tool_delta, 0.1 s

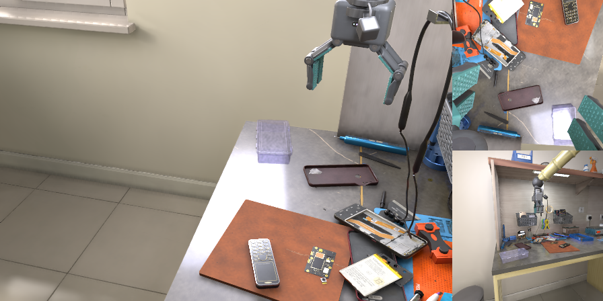R 207 299 665, 0 100 0, -89 0 45, 112. Camera 563, 0 53 85, 100 0 0

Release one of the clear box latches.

R486508511499500485501
